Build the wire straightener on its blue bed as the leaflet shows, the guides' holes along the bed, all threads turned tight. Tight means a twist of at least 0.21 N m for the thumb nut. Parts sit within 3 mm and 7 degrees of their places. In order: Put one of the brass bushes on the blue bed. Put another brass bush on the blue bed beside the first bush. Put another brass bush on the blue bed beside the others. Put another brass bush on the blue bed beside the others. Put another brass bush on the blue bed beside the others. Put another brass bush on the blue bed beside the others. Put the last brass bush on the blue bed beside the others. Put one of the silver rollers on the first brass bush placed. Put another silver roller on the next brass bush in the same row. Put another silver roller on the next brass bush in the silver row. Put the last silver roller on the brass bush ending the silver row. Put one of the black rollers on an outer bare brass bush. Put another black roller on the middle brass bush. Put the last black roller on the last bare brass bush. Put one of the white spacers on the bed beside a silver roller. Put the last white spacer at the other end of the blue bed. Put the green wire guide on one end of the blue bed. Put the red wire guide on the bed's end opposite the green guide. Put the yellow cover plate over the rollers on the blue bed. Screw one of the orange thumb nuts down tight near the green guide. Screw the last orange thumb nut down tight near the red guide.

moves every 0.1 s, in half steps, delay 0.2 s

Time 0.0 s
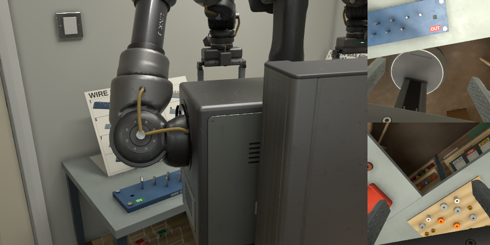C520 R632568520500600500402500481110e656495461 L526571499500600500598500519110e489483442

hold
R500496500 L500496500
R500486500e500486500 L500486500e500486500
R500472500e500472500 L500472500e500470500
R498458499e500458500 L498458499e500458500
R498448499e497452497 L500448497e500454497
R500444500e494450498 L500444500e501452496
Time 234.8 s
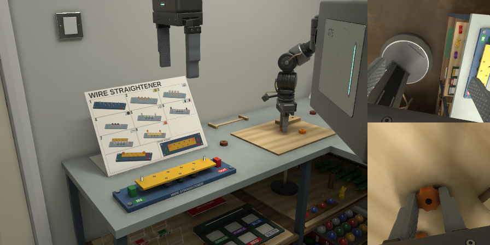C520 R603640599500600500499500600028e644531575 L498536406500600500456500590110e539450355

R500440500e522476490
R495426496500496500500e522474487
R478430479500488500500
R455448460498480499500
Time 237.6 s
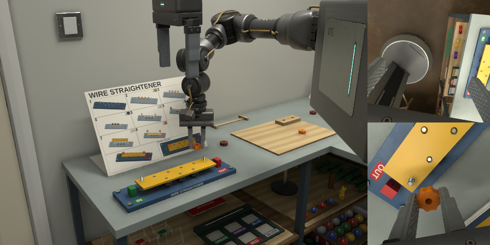C520 R504622512500600500400500496028e532527558 L498536406500600500456500590110e539449355

R415500423500460500500e433498412
R414500425500462503500
R416498426500462503500
R417500425499462502500
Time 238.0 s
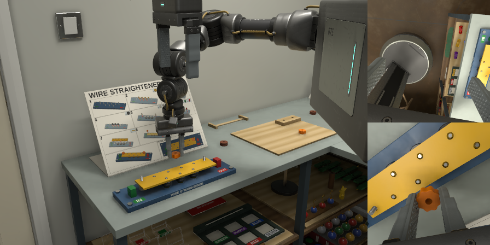C520 R486622496501600500405500468028e519527540 L498536406500600500456500590110e539449355

R425500431500470500500
R434504442500480500500
R448506456500488503500
R465506470
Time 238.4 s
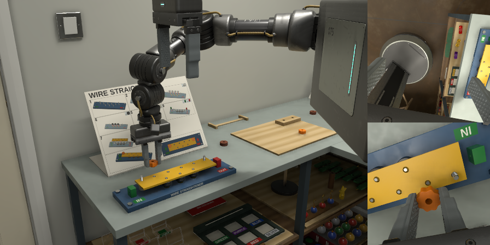C520 R470623482501600500414501449028e510527521 L498536405500600500456500590110e539449355

R483502486
R495500493500500500500
hold
hold
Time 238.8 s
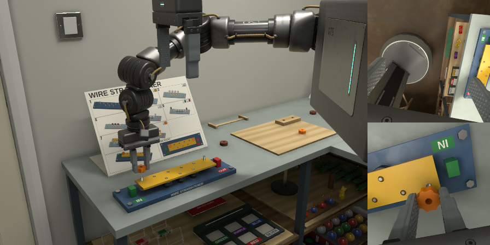C520 R466624478500600500415500447028e508528514 L498536406500600500456500590110e539449355

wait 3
R500500503
hold
R502500501
hold
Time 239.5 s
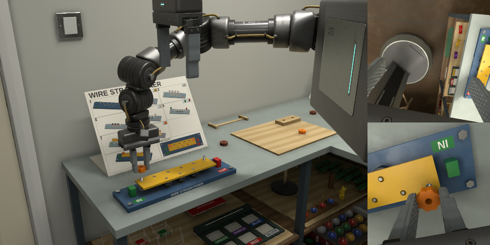C520 R466624478500600500415500447028e508528514 L498536406500600500456500590110e539449355

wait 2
R500508500
R499518502
R500524500
R498522499
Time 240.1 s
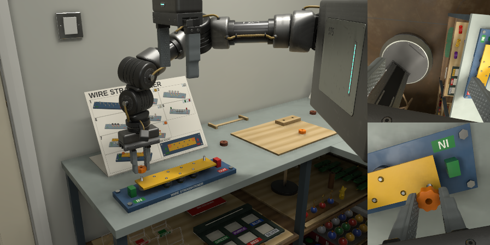C520 R466625479500600500415500447028e508529514 L498536406500600500456500590110e539449355

R500522500
R502522501
R500514500
R500506503
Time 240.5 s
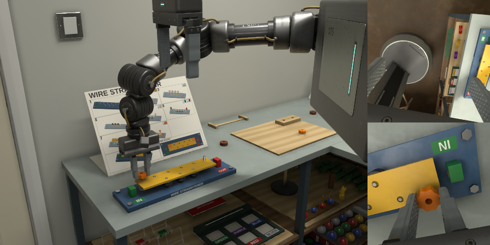C520 R465630478500600500415500447028e508532513 L498536405500600501456500590110e539449355

hold
hold
R500506503500530500500
R500506503500564500500
R500506503500594500500
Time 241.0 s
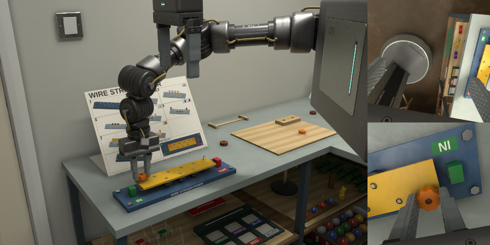C520 R465630478500600500415500448028e508533513 L498536405500600501456500590110e539449355

R500506503500610500500
R500506503500618500500e502518504
R500506503500620500500e500508500
R500506503500620500500e500504500
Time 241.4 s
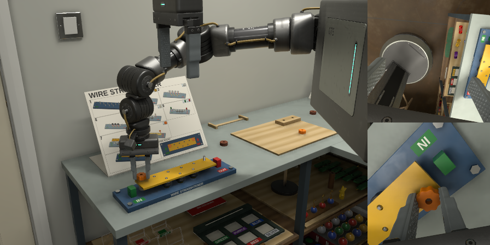C520 R465630478500600500401500511028e508537514 L498536405500600501456500590110e539449355

R500506503500622500500e500504500
R500506503500620500500e500504500
R500506503500618500500e502500501
R500506503500620500500
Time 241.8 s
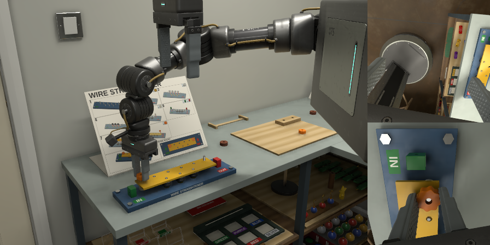C520 R465630478500600500442500581028e508537514 L498536405500600501456500590110e539449355

R500506503500620500500e500508503
R500506503500620500500e498500499
R500506503500618500500e500498500
R500504503500620500500e498498499
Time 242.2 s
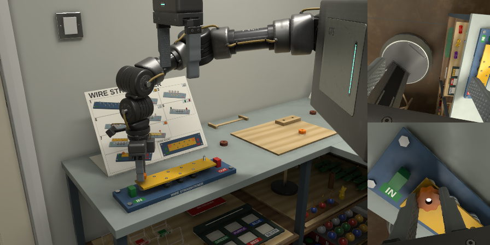C520 R465630478500600500521500598028e508537514 L498536405500600501456500590110e539449355

R500504503500620500500e500502503
R500504503500620500500e500508503
R500504503500620500500e500504500
R500504503500620500500e502504501
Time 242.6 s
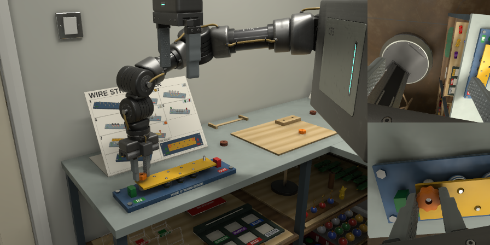C520 R465630478500600500586500551028e508537514 L498536405500600501456500590110e539450355

R500504503500620500500e500502500
R500504503500618500500e500502500
R500504503500620500500e502502501
R500504503500620500500e500502500
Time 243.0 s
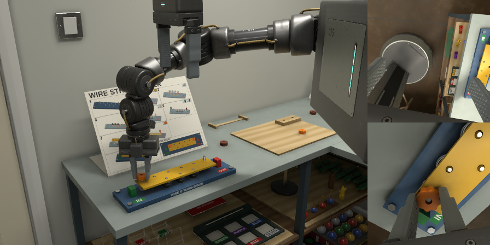C520 R465630478500600500596500471028e508537514 L498536405500600501456500590110e539449355

R500504503500618500500e498498499
R500504503500618500500e500500500
R500504503500616500500e502506504
R500504503500604500500e502508504
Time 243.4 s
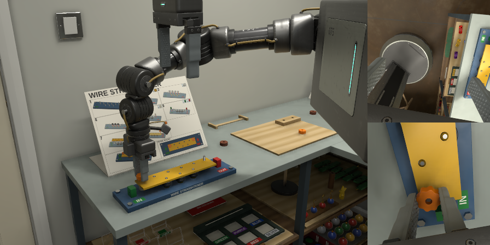C520 R465630478500600500543500410028e508537514 L498536405500600501456500590110e539449355

R500504503500586500500
R500504503500554500500
hold
hold
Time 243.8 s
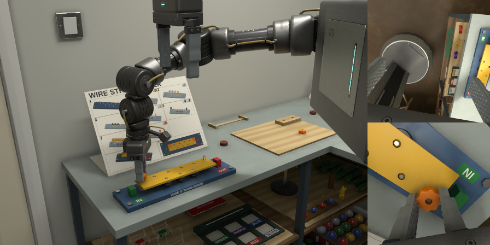C520 R465630478500600500478500402028e509539514 L498536405500600501456500590110e539449355

hold
R500504503500500500511
hold
hold
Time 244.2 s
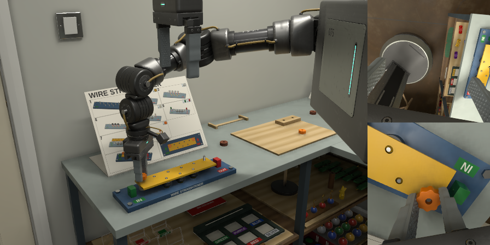C520 R466630478500600500474500403032e509539514 L498536405500600501456500590110e539449355

hold
R501498498500476500500
R501498498500432500500e497480495
R500498500500396500500
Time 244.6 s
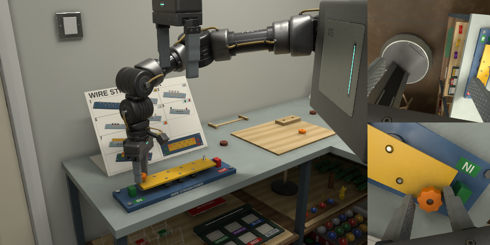C520 R466631479500600500479500402039e509539514 L498536406500600500456500590110e539449355

R500500500500382500500
R500500500500382500500e495472490
R498500499500380500500
R500498500500382500500
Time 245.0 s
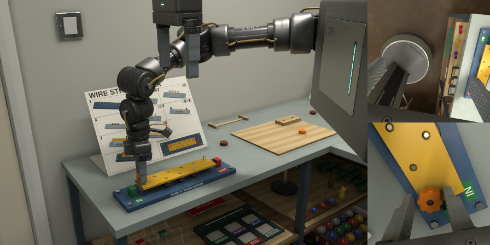C520 R466631479500600500553500415039e508534513 L498536406500600500456500590110e539449355

R500498500500382500500
R500500500500382500500
R500500500500380500500
R501500498500382500500e498496499
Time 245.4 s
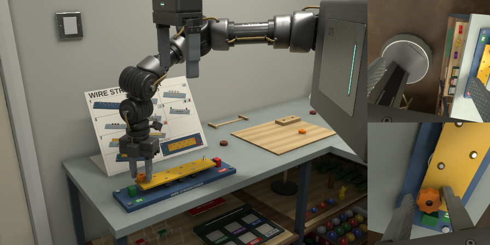C520 R465631479500600500599500483039e507529511 L498536406500600500456500590110e539449355

R500498500499382502500e499500507
R502500501500380500500e497500503
R499500502500380500500e500498497
R500502500500382500500e497502500
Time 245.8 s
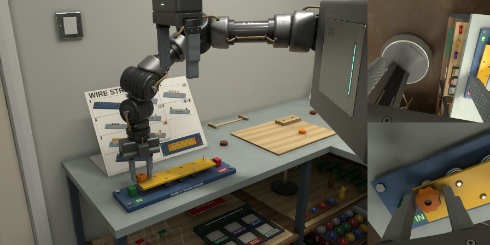C520 R466630479500600500579500562039e507527510 L498536406500600500456500590110e539449355

R500500500500382500500e499500502
R500498500500382500500e497498500
R500498500500382500500e497500500
R500500500500382500500e499504502
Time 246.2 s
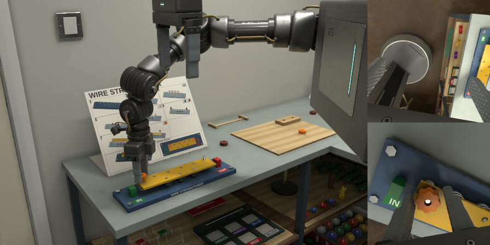C520 R466631478500600500507500600039e507527510 L498536406500600501456500590110e539449355

R500502500500380500500e499504502
R500500500500380500500e500500500
R500498500500380500500e499498502
R500498500500382500500e500500503 Le497498503
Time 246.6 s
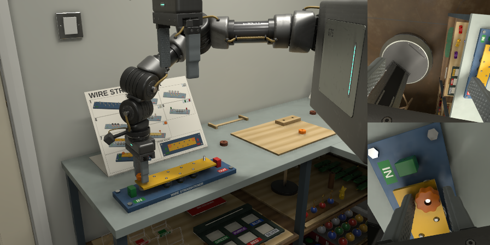C520 R465631478500600500431500572039e507528510 L498536406500600500456500590110e539450355

R500500500500382500500
R500498500500382500500e498494499
R503502500500380500500
R501502498498402499500
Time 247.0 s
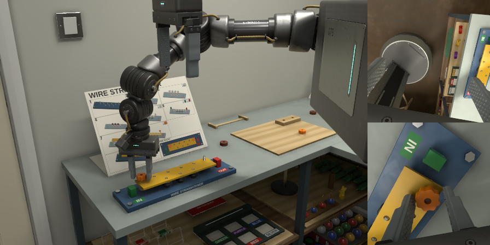C520 R465630479500600500400500498039e507527510 L498536406500600500456500590110e539449355

R501500498500440500500
R501500498500474500500
hold
R498500499500498500500
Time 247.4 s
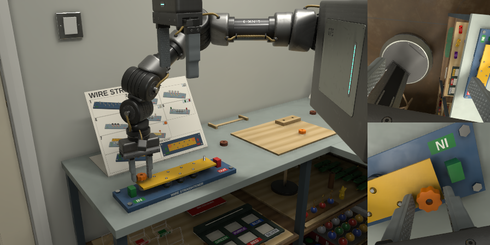C520 R466631478500600500413500451039e507525509 L498536406500600500456500590110e539449355

hold
R500500500500500500479
hold
hold
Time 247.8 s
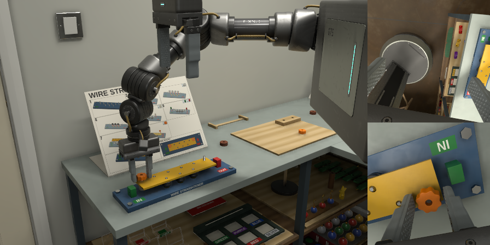C520 R465631478500600500413500450039e507525508 L498536406500600500456500590110e539449355

hold
hold
hold
R502500501500518500500
R502500501500552500500
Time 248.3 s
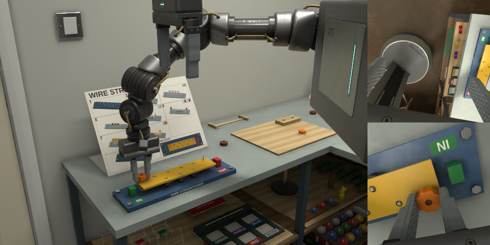C520 R465631478500600500413500450028e507525508 L498536406500600500456500590110e539449355

R502500501500584500500
R500500500500604500500
R500500500500612500500
R500500500500616500500
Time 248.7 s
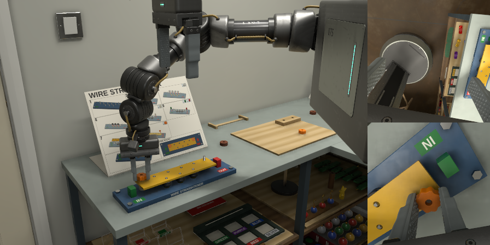C520 R465631478500600500400500499027e507528511 L498536406500600500456500590110e539449355

R502500501500618500500
R502500501500618500500
R502500501500618500500
R502500501500618500500
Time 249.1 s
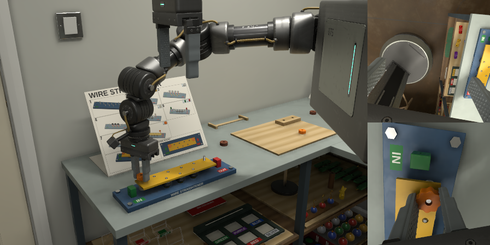C520 R465631478500600500431500573027e508534513 L498536406500600501456500590110e539449355

R502500501500618500500e502516504
R502500501500618500500e500504500
R502500501500618500500e500498500
R502500501500618500500e498498499
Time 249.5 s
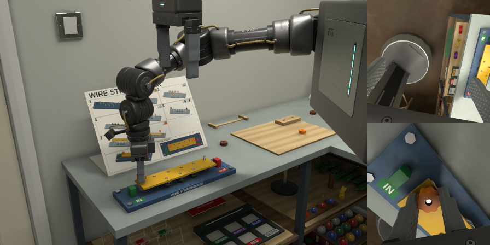C520 R465631478500600500507500600027e508538514 L498536405500600500456500590110e539449355

R502500501500618500500
R502500501500618500500e498498499
R502500501500618500500
R502500501500618500500e498496499
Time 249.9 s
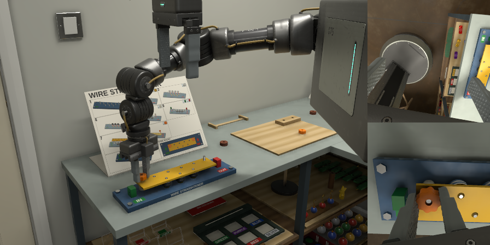C520 R465631478500600500579500562027e508538514 L498536406500600500456500590110e539449354

R502500501500616500500e497492497
R502498501500618500500
R502498501500618500500e500502503
R502498501500618500500e499500502
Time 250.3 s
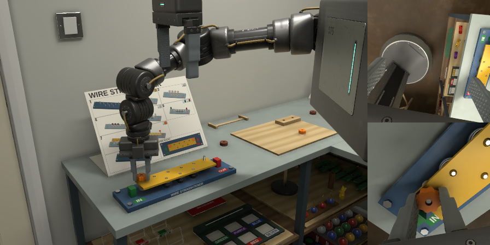C520 R465631478500600500599500484027e508538514 L498536405500600501456500590110e539449354

R502498501500618500500e497496497
R502498501500618500500e500498500
R502498501500618500500e498498499
R502498501500618500500e498498499
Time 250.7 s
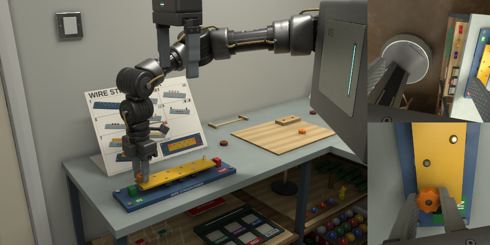C520 R465631478500600500555500416027e508538514 L498536405500600501456500590110e539449355

R502498501500612500500
R502498501500600500500
R502498501500572500500
R502498501500536500500
